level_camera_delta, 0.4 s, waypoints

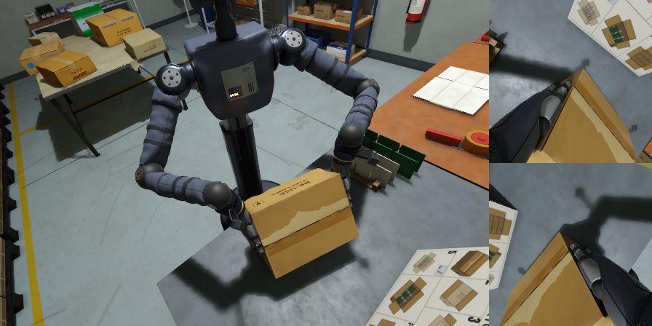R -13 681 385, 85 46 26, -35 86 -38, 30, tips 57 104 74, 26 143 97, 4 154 102, -17 145 97, -40 123 85. L 155 680 459, -76 46 -46, -52 -85 0, 30, tips 56 -104 74, 27 -144 96, 4 -154 101, -18 -145 97, -40 -123 85. Base. Camera 862, -11 71 70, 99 15 0

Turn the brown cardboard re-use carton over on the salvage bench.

R504504510470501486501t499500501i500499500m500500500r500499500l500500500 L497503505470503488501t501500500i500500500m500501501r501501502l500500501 B500500500
